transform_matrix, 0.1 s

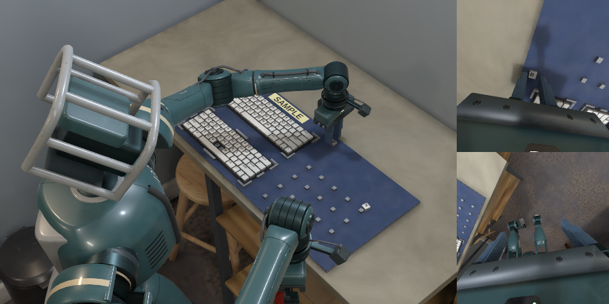R 390 -146 289, 0 0 -100, 0 -100 0, 110. L 511 488 40, 0 0 -100, -69 -73 0, 24. Base. Camera 385 -846 1395, -8 68 -72, 100 4 -7
right matrix: 1.000 -0.001 0.000 0.390 -0.001 -1.000 0.001 -0.146 0.000 -0.001 -1.000 0.289; gripper: 0.110
left matrix: 0.726 -0.688 0.001 0.511 -0.688 -0.726 -0.003 0.488 0.003 0.001 -1.000 0.040; gripper: 0.024
base: 0.000 0.000 0.000

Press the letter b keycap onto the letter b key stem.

left matrix: 0.725 -0.689 0.005 0.511 -0.689 -0.725 0.000 0.488 0.004 -0.003 -1.000 0.040
